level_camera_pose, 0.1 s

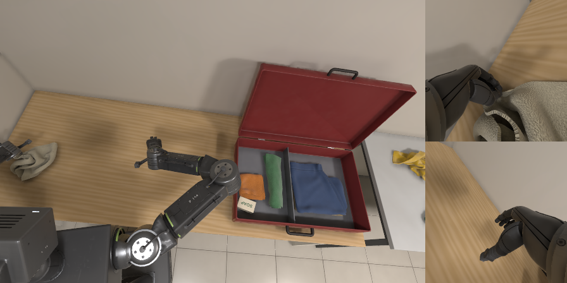R -167 977 428, -3 99 10, -29 -11 95, 70, tips 13 -2 105, 18 81 105, 3 81 105, -11 81 102, -23 82 89. L -855 1154 457, -1 100 1, 86 1 -52, 0, tips 15 -40 101, 18 -49 105, 4 -49 106, -10 -44 103, -24 -46 92. Base. Camera 1965, 11 89 45, 99 -12 0
R458744357497599510471489595070t500500500i500500500m500500500r500500500l500500500 L286789364499600501586501448000t500500500i500500500m500500500r500500500l500500500 B500500500

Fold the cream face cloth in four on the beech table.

Ri500500499m500501500r500499500 L288784364500600500584500446000t502480488i498516493m500509496l500501500
